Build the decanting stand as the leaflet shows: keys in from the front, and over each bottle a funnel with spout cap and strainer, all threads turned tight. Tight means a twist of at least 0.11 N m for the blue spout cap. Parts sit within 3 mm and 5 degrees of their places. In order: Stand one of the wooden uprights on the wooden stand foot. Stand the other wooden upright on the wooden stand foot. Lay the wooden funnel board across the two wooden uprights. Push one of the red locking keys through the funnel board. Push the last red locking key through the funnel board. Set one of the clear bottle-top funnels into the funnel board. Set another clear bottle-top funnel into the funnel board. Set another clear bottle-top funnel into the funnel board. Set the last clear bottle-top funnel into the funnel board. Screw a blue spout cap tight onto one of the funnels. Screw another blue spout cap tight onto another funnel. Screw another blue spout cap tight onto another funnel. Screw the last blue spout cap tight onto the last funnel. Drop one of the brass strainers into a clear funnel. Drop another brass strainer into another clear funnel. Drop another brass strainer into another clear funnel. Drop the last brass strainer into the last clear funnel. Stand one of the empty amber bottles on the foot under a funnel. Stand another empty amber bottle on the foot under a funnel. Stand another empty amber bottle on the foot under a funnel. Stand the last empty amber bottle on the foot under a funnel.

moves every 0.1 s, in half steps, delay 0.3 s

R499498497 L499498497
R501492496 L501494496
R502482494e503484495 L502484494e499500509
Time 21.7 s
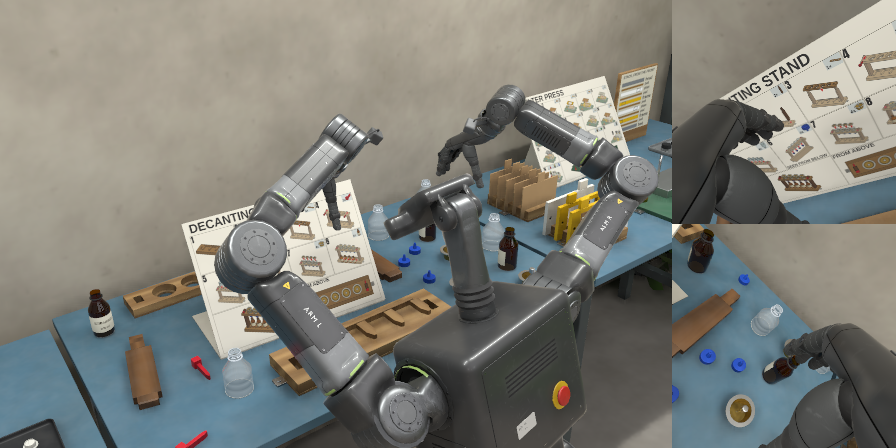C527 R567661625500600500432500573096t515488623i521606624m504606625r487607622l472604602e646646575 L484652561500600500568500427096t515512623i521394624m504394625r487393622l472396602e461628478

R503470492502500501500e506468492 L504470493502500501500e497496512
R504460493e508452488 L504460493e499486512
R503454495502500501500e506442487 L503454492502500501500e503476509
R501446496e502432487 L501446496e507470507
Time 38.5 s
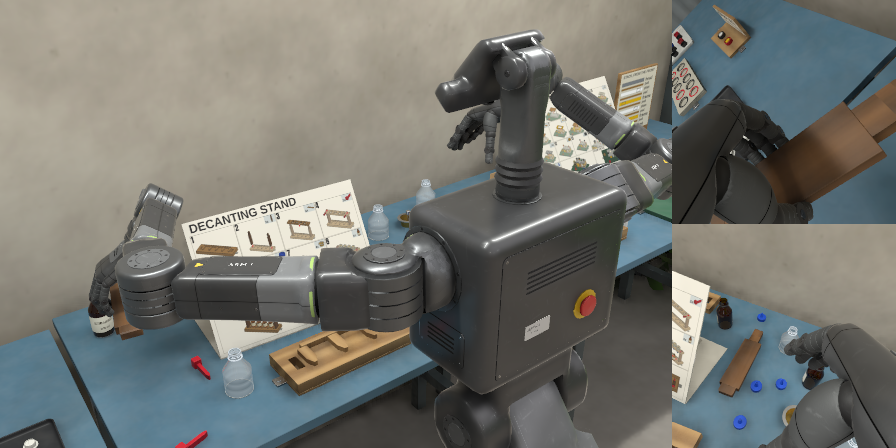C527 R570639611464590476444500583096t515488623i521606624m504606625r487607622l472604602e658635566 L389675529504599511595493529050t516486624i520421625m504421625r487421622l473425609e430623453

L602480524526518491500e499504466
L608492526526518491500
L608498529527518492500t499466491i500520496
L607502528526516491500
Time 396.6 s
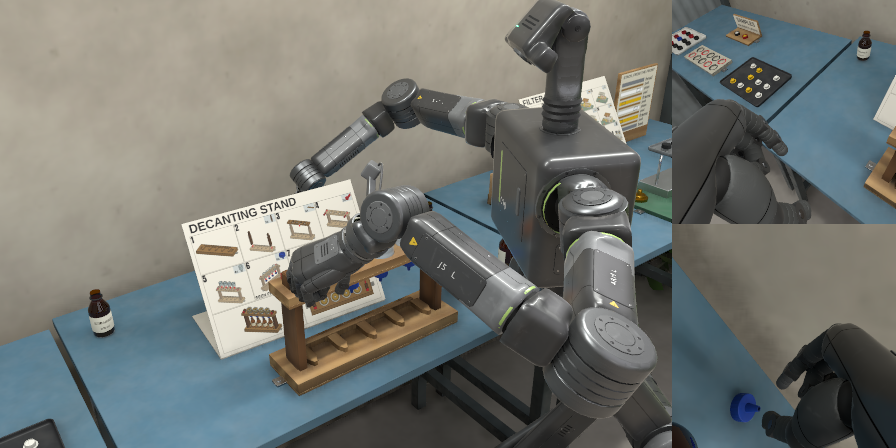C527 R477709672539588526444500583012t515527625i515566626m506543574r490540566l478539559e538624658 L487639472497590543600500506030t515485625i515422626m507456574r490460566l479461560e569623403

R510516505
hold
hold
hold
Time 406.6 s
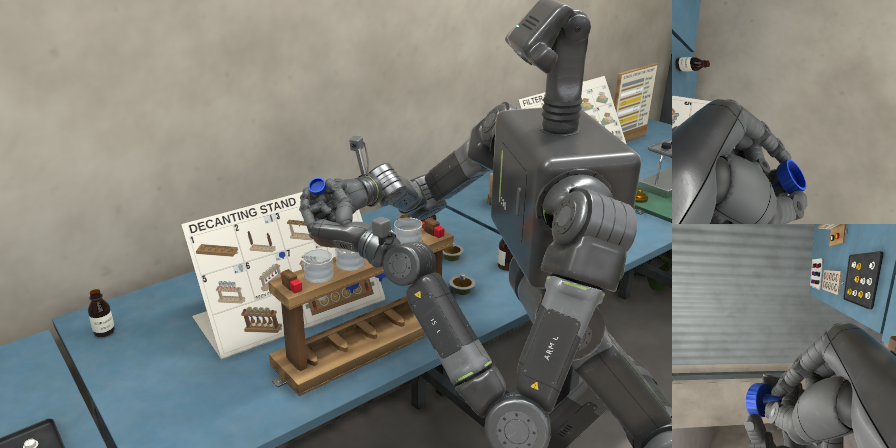C527 R488626533487454412407537494000t516537624i516554626m506545563r490543556l478542551e546678636 L486622528474450583594467509017t515476624i515433626m507456574r490460566l479461560e562688447

Lt502480495i503519494m500500497r500500497l501499497
Lm500500497r500500497
Lm500500497l500500498
Lm500500497r500499497l500500498
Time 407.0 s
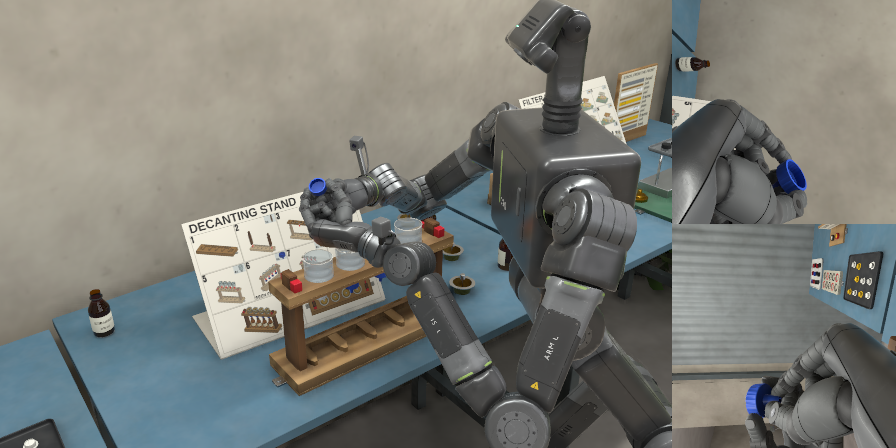C527 R488626533487454412407537494000t516537624i516554626m506545563r490543556l478542551e546678636 L486622528474450583594467509014t515475624i515435625m507456571r490460563l479461557e562688447

hold
Rt501506498i501494498 Lm500500497r500499497l500499498
Rt501500500i500499500
Rt500499500i500501500 Lm500500497r500499498l500499498
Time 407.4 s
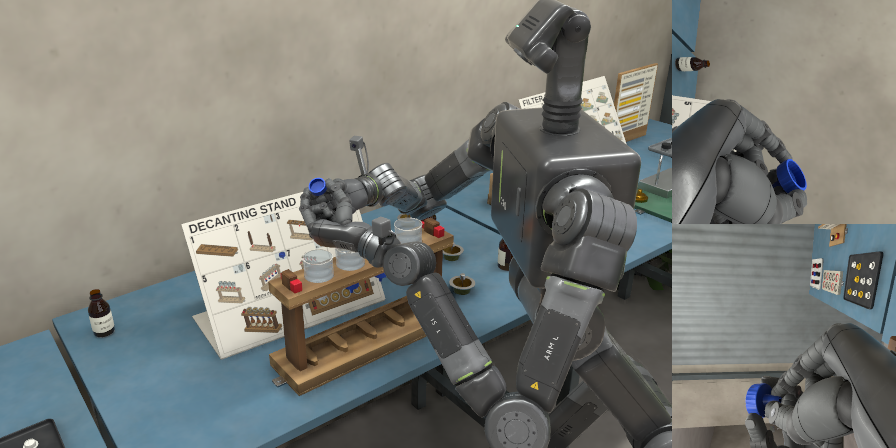C527 R487626533487454412407537494000t516537624i516554626m506545563r490543556l478542551e546678636 L487622528474450583594467509014t515475624i516435625m507456568r490459559l479460554e562688447

Rt500498500i500501500
Rt500498500i500502500
Rt500497500i499503500 Lm500499499r500499499l500499499
Rt500493500i499509499m500500503r500498503l501498502
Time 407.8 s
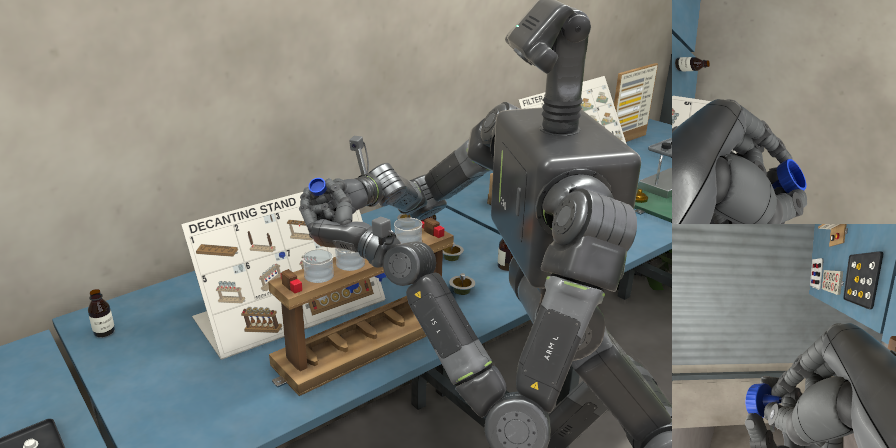C527 R487626533487454412407537494000t516535624i516556626m506545563r490543556l478542551e546678636 L487622528474450583594467509014t515475624i516435625m507456564r490458557l478459552e562688447

Rt500495500i499508499m500499504r501497504l501498503
Rt499498500m500499508r500498506l500498505
hold
Rm500501504r500500503l500500502
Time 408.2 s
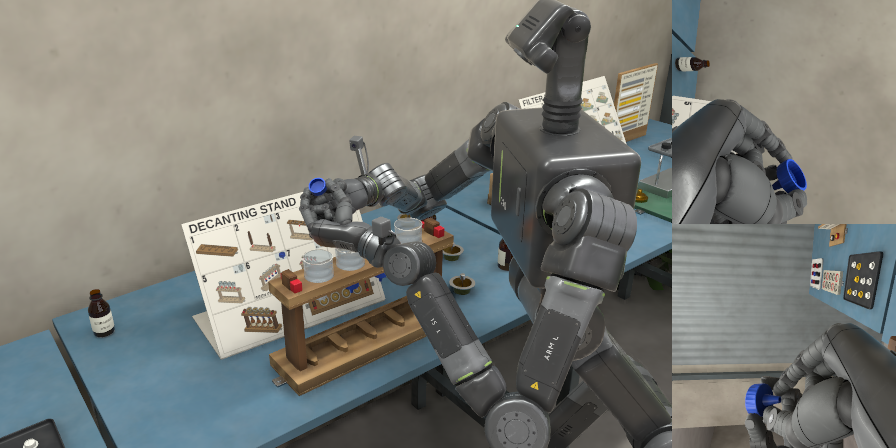C527 R487626533487454412407538494007t515530624i516561626m506544565r490542558l478541552e546678636 L487622528474450583594467509015t515475624i516435625m507455563r490458556l478458551e562688447

Ri500499500m500500502r500500502l501500502
Rm500500502r500500502
Rr500500502
Rm500500502r500500502l500500502
R503504512t500494500i499506500e514506507 L502508496498500500500
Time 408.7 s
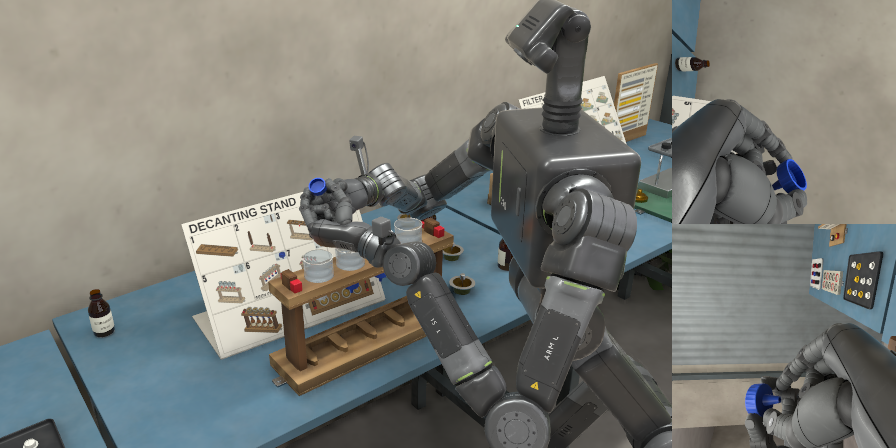C527 R487626533487454412407537494010t515530624i515565625m507544572r490540563l478539557e546678636 L487622528474450583594467509015t515475624i516435625m507455563r490457556l478458551e562688447

R506516532t500489500i499511500e539510520 L502522492494496500500
R506522540508500498500t501484500i500516500e540496538 L503540488490492499500
R506518534522500497500t500482500i500517500e515466549 L505552484488490497500e541506480
R503512520534500496500t500485500i500515500e487450547 L505566480484490495500e547506477
R498508506538500496500i500509500e470444536 L503572476482488495500e551508483
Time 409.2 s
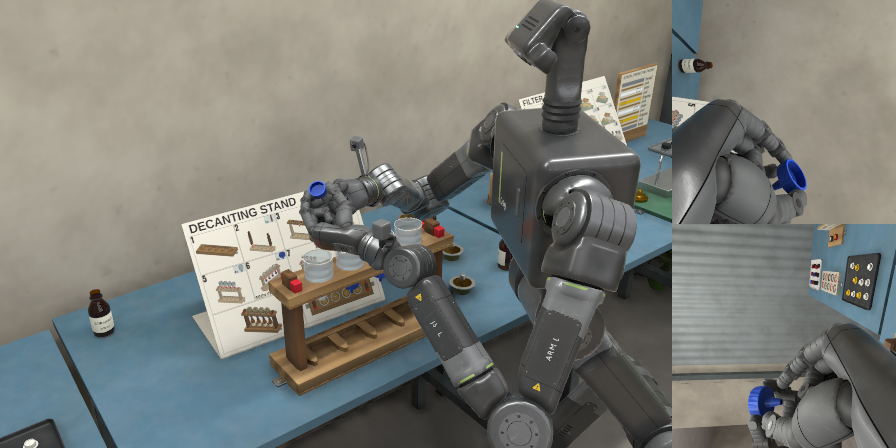C527 R488628535487454412408538494017t515525625i515569625m507543574r490540566l478539559e550679638 L487625527474452583594467510015t515475624i516435625m507455563r490457556l478458551e564689446

R496506498538498496500e460438528 L502578474482486495500e557510487
R496504496538498494500 L504578474482486497500e557510491
R496504498540500494500 L505576476480488497500e556508495
R496502498540500494500 L505576476480486495500e554508501
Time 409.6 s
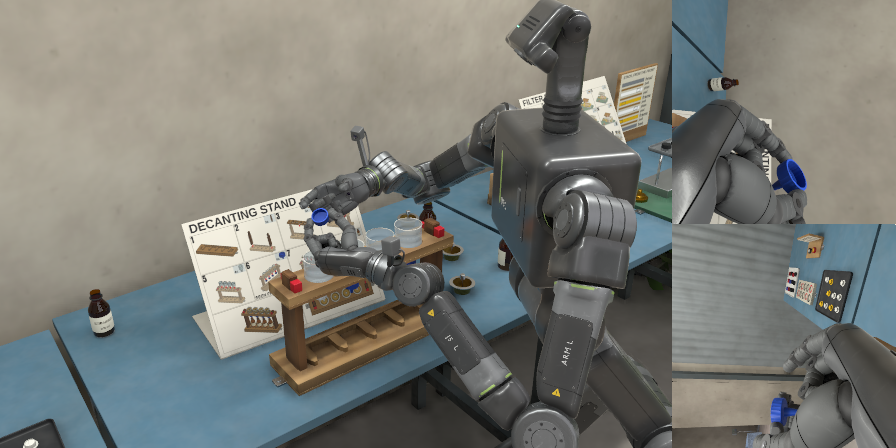C527 R488632540486473405408540502045t515506625i515588626m507543574r490540566l478539559e549671646 L487638524466462586592466521015t515475624i516435625m507455563r490457556l478458551e573690442

R496502496538500494500 L503576476482486495500
R496504496538500494500 L503578478482486495500t503481495
R496504496538500494500 L503578478480486495500
R496504496538498494500 L503576476480486495500
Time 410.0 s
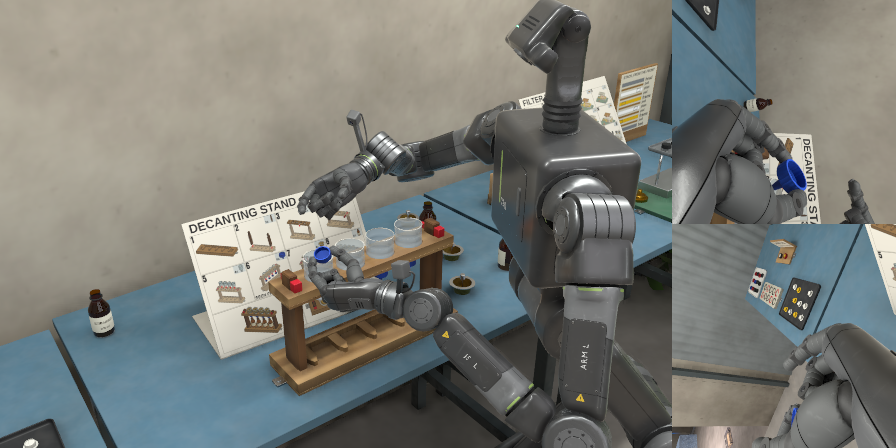C527 R487634540486501401410541513047t515504625i515589626m507543574r490540566l478539559e540658649 L488654519457475587588467534015t515475624i516435625m507455563r490457556l478458551e585692441

R496504494540498494500 L503578478480486495500
R496502494540500494500 L505578484482488497500e543510525
R496502494538500494500 L508572502484488497500e538516540
R496504494538500496500 L510554533488492497500
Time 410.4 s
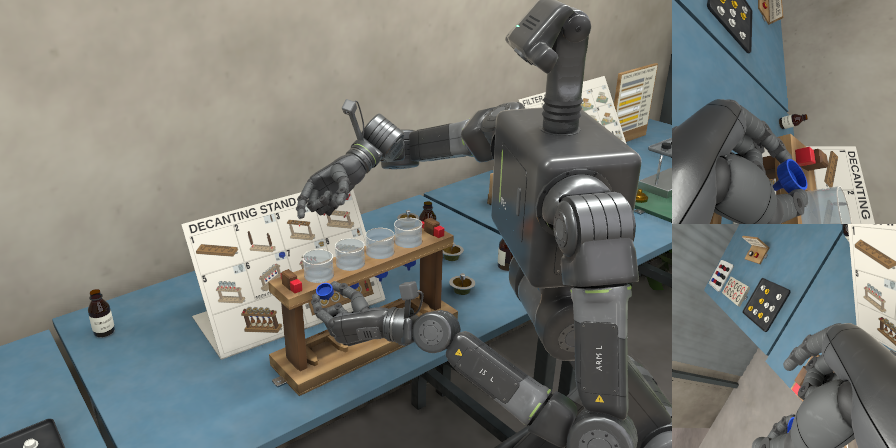C527 R487636539487528405411540524047t515504625i515589626m507543574r490540566l478539559e531649646 L488671514448488584583470547015t516475624i516435625m507455563r490457556l478458551e595694444

R496506494538498496500 L510536563494494498500
R496504494538500494500e460444460 L505518578
R496504492538500494500 L496506576
R496504492538500494500e467444454 L484498565
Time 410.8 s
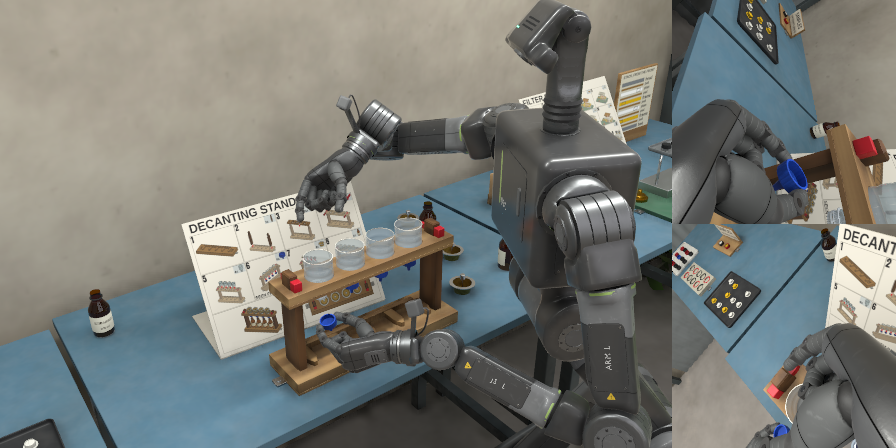C527 R486638538489553416413535534047t515504625i515589626m507543574r490540566l478539559e522640639 L489686514441498581578474556015t516475624i516435625m507455563r490457556l478458551e603697452

R497506490540500494500 L477496551
R497506490538500494500e473450448 L478496535
R497508490538498494500e479442453 L485498521
R496506492538498496500e485428455
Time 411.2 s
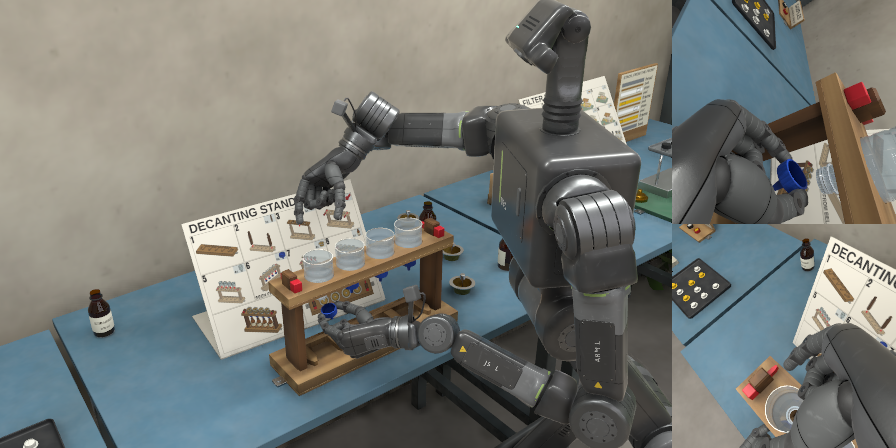C527 R486640538491574434414527542047t515504625i515589626m507543574r490540566l478539559e514629631 L489689530440499580577474558015t516475624i516435625m507455563r490457556l478458551e602702469

R496504492540500496500e487426451 L500496502e496500500
R499506490538500494500e491432447 Le496500492
R499508490538500494500e493438444
R497510490538500494500e497438442
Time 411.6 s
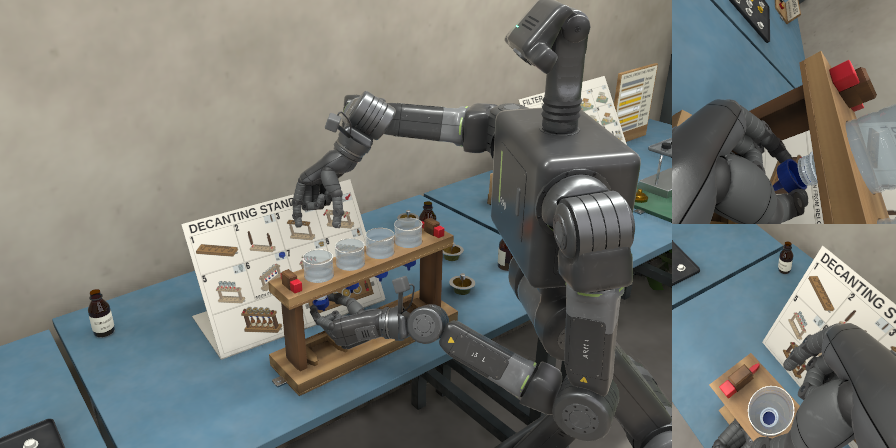C527 R485642537495590457414518548047t515504625i515589626m507543574r490540566l478539559e510617621 L485688535440499580577474558015t516475624i516435625m507455563r490457556l478458551e598703474

R496518492536500496500e499448442
R496534492532500496500e501460448
R498548496522500497500e500478460
R500550498e501486478
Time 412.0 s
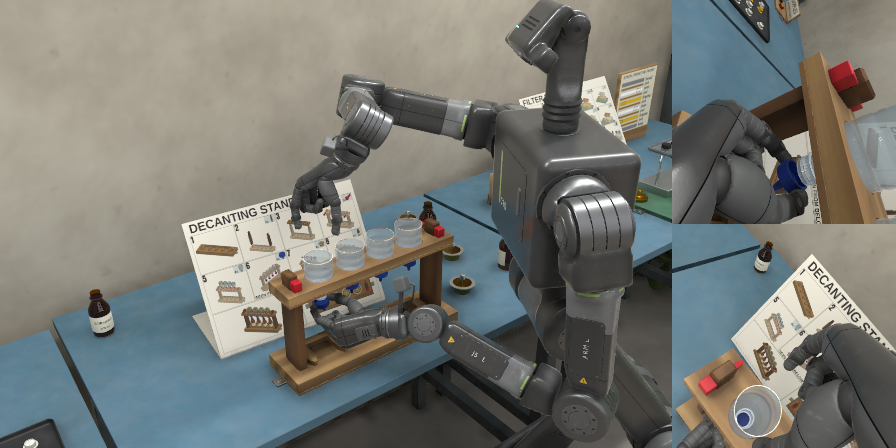C527 R484645536498599483415507551047t515504625i515589626m507543574r490540566l478539559e508604609 L485688535440499580577474558015t516475624i516435625m507455563r490457556l478458551e598703473

R500536500502500500500e501494490
R500518502e500498496
Re500500500
R502498500
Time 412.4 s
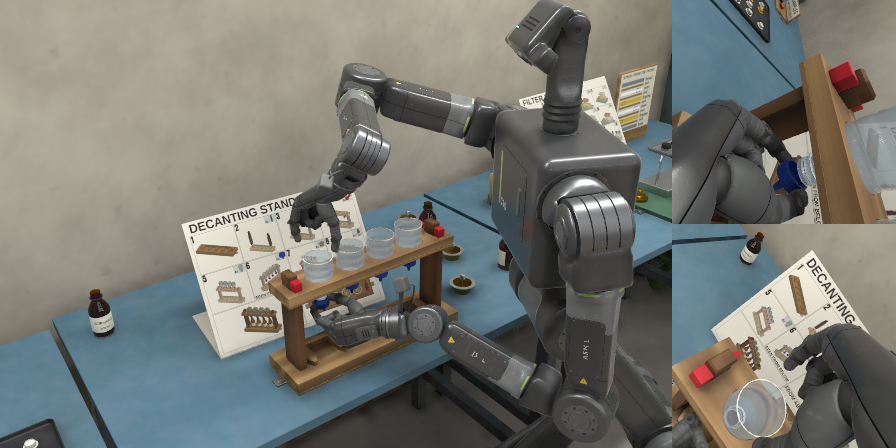C527 R484654536500600500415500552047t515504625i515589626m507543574r490540566l478539559e509598601 L485688535440499580577474558015t516475624i516435625m507455563r490457556l478458551e598703473

hold
R502498500500476500500
R500500500500434500500
R500498502500402500500e517504593
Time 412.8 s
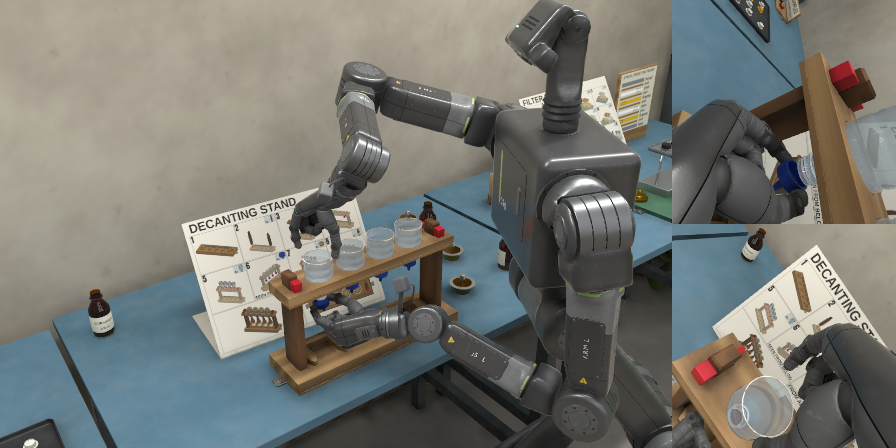C527 R484656536500600500415500552047t515504625i515589626m507543574r490540566l478539559e509598601 L485688535440499580577474558015t516475624i516435625m507455563r490457556l478458551e598703473

R500498504500388500500 L500498502498500500500
R502498502498386500500
R502500500498390500500e527534592
R500498500498396500500e528518572
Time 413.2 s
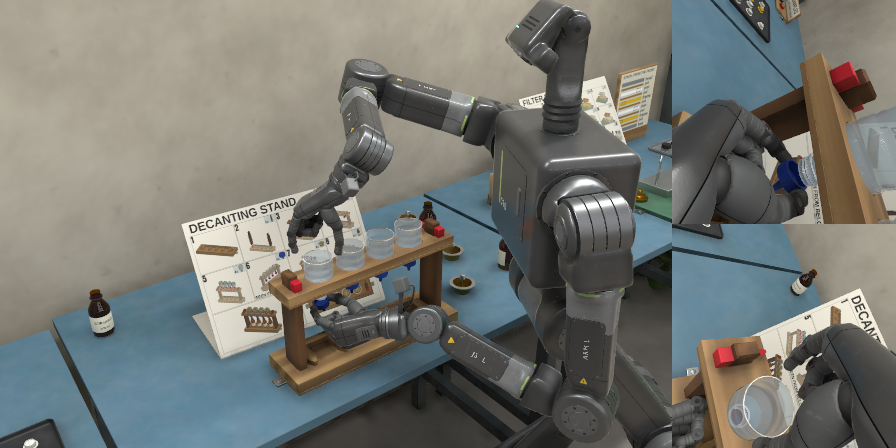C527 R484656536500600500400500506047t515504625i515589626m507543574r490540566l478539559e510598610 L485688535440499580577474558015t516475624i516435625m507455563r490457556l478458551e598703473

R500496500498402502500
R498496498498410502500
R500498498498412500500
R498498498500412500500 Lt501480494
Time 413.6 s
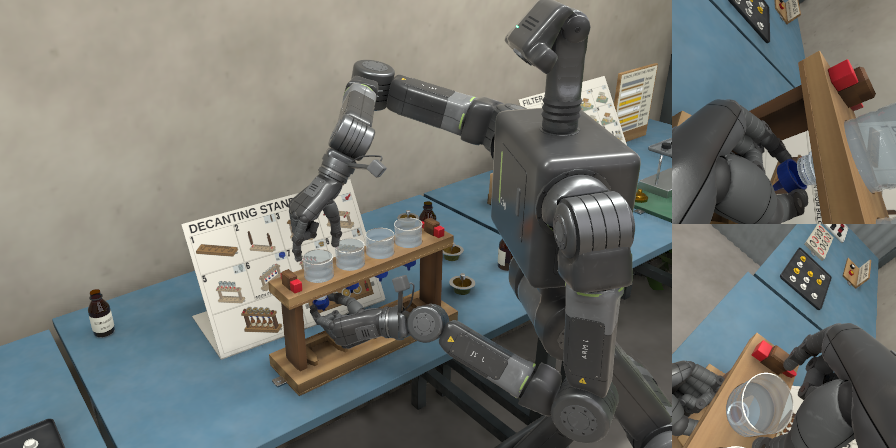C527 R484656536501600501424501435047t515504625i515589626m507543574r490540566l478539559e515603628 L485688535440500580577474558015t516475624i516435625m507455563r490457556l478458551e598703473

R498498498500412500500e479578479
R500500498500402500500e471590456
R502502500500392500500
R500498500500386502500
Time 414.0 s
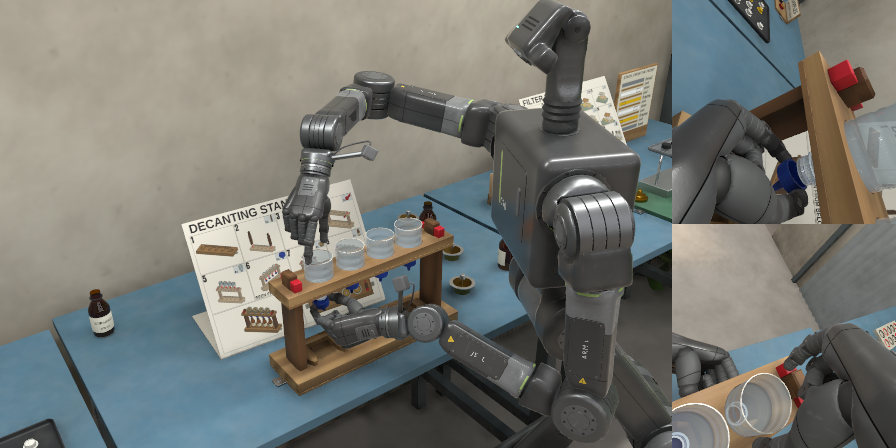C527 R484656536500600500475500403047t515504625i515589626m507543574r490540566l478539559e516610632 L485688535440500580577474558015t516475624i516435625m507455563r490457556l478458551e598703473

R502504498500400500500
R504524496500438500500
R504538496500478500500
R504528500
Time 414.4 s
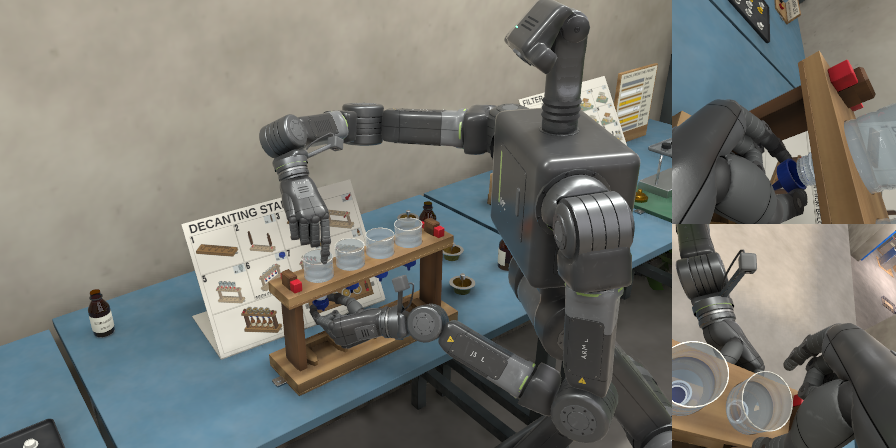C527 R483656536500600500548500412047t515504625i515589626m507543574r490540566l478539559e510623621 L485688535440500580577474558014t516474624i516435625m507455563r490457556l478458551e598703473

hold
hold
hold
hold
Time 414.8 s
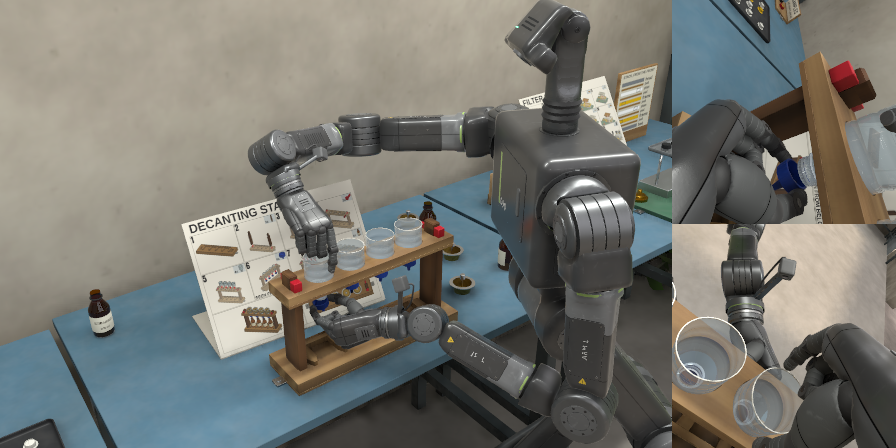C527 R484662536501600500563499422047t515504625i515589626m507543574r490540566l478539559e508627614 L485688535440500580577474558014t516474624i516435625m507455563r490457556l478458551e598703473

hold
R500498500t500506500i500494500
Rt500511500i500489500
Rt500501500i500499500
Rt501514499i501486499m500500498r500500499l501500499
Rt502532493i503470493m500500497r500500497l501500497
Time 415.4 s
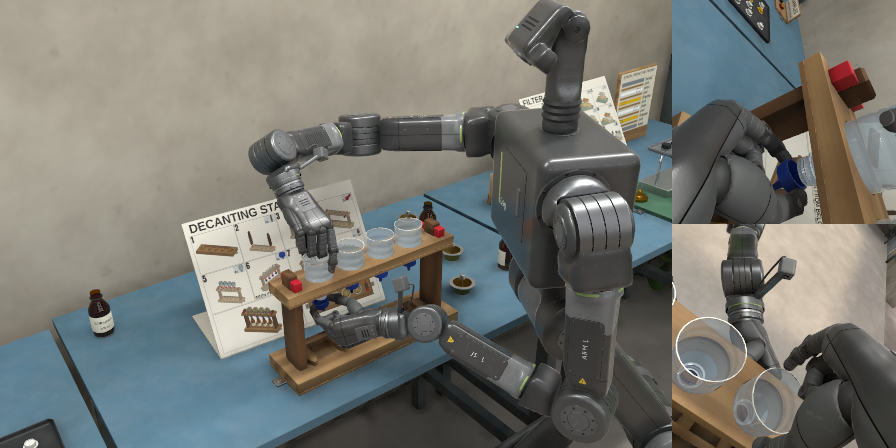C527 R484662536501600500563500422045t515506625i515588626m507543574r490540566l478539559e508627614 L485688535440500580577474558014t516474624i516435625m507455563r490457556l478458551e598703473

Rt504547484i505455484m500500497
Rt504544485m500500497r500500497l501500497
Rt504541487i504459486m500500497r500500497l501500498
Rt505531491i498466490m500500497l500500498
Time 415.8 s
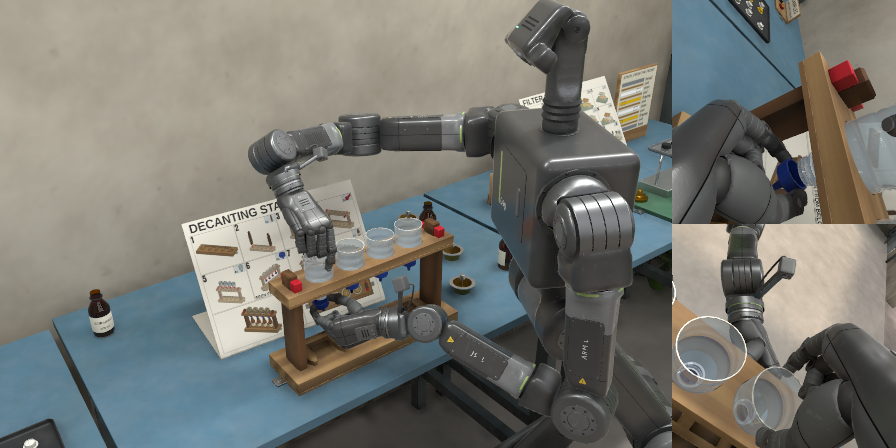C527 R484662536500600500563500422033t515514624i515580625m507543572r490540565l479539558e508627614 L485688535440500580577474558014t516474624i516435625m507455563r490457556l478458551e598703473

Rt507522495i499475494m500500497r500500497l500500498
Rt503516497i503483497m500500497l500500498
Rt501511499i503488499m500500497r500501497l500501498
Rt498507499i501492499m500500497l500501498
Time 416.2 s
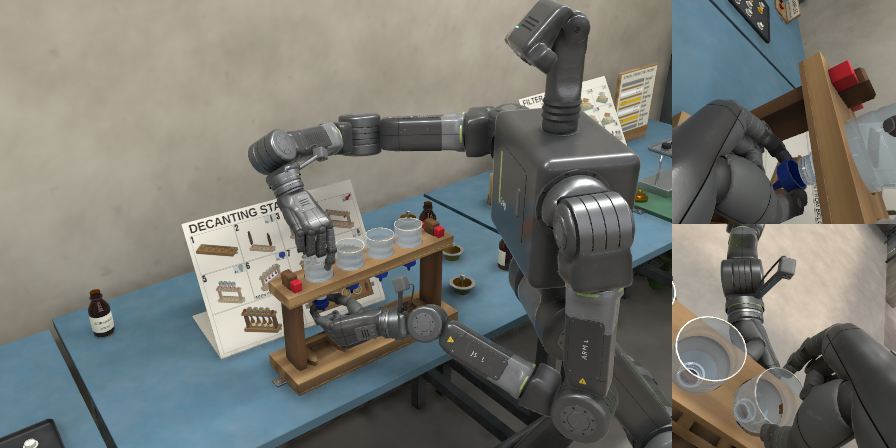C527 R484662536500600500563500422028t514517624i513578625m507544569r490540561l479539555e508627614 L485688535440500580577474558014t516474624i516435625m507455563r490457556l478458551e598703473

Rt498505500i501495500m500501498 L504496502500500498500
Rt498505500i500496500m500501500r499502500l500501500 L508490502500500496500
Rt500507499i501494500m500500502 L508488502
Rt501512499i501489499 L504488502
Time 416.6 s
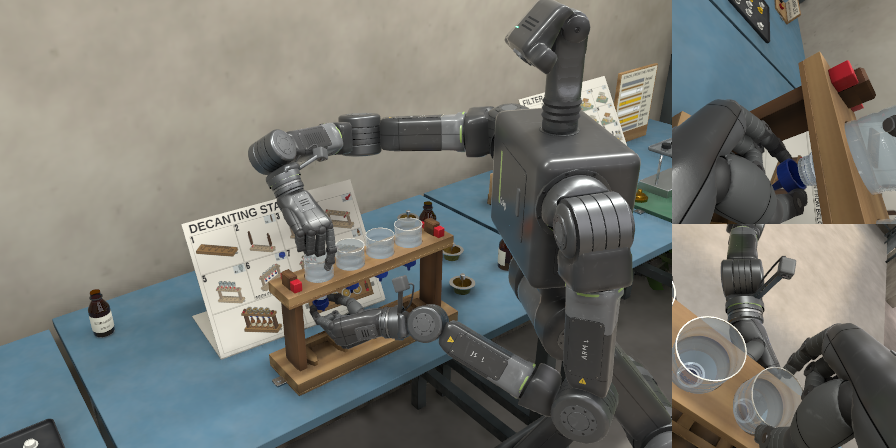C527 R484662536500600500563500422032t516514624i515579625m507544565r490541558l479540552e508627614 L485688535440500580577474558014t516474624i516435625m507455563r490457556l478458551e598703473

Rt502519497i502482497m499500500 L500490500
Rt502524495i502476495m500501498r500500499 L498494498
Rt501523496i502477496l500500499 L496498496
Rt501521496i502479496r500501498l500501499 L496498496
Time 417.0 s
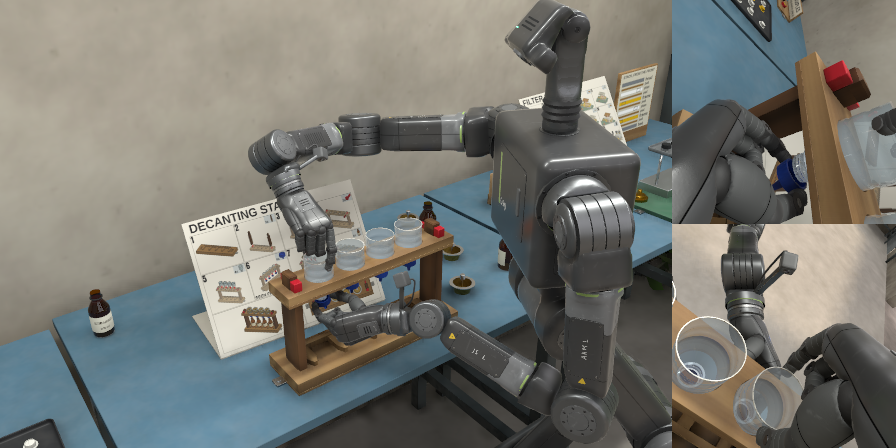C527 R484662536500600500563500422033t515514625i515580625m507544566r490542558l478541552e508627614 L486687535440501580577473558014t516474624i516435625m507455563r490457556l478458551e597703473

Rt501517497i502482497m500500499 L496496496494500508500
Rt501514498i502486498 L498496496485500519500
Rt500511499i501489499m500500499 L500498498480500527500
Rt500509499i501491499 L502496500480500529500
